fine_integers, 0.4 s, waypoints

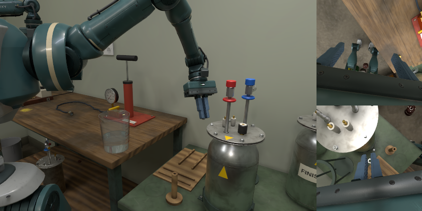R 124 -649 983, -44 -8 -89, -20 98 1, 9. L 484 27 1175, 0 0 -100, 0 -100 0, 110. Base. Camera -553 -408 1231, 95 -11 -29, -11 -99 0
12440,-64925,98314,2696,-26651,455,900,48373,2693,117496,-31416,-1,-1,11000,0,0,0

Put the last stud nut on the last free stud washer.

8045,-66356,100672,-1390,-26699,-376,0,48381,2684,117495,-31414,-2,-3,11000,-7,10,1
